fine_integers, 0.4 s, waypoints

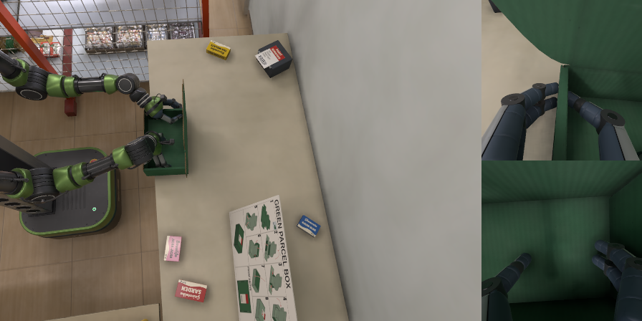R 614 -62 821, 27 -4 -96, -4 -100 3, 90, tips 0 -54 146, 12 55 146, -12 52 146. L 687 100 844, 81 -4 -58, -6 -100 0, 4, tips 0 10 142, 12 -11 145, -12 -11 144. Base. Camera 749 -535 2103, 12 30 -95, 99 -14 8
61404,-6234,82115,30773,-502,4264,8976,0,-5351,14580,1151,5480,14649,-1151,5190,14636,68724,10024,84368,27728,-816,14250,380,0,982,14185,1152,-1105,14470,-1151,-1110,14407,0,0,0

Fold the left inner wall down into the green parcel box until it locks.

61216,-6377,81269,30777,-459,4296,9174,0,-5519,14513,1151,5363,14717,-1151,5472,14660,68696,9826,80968,28015,-824,13635,698,0,1150,14200,1152,-1254,14481,-1151,-1211,14403,5,-5,-1
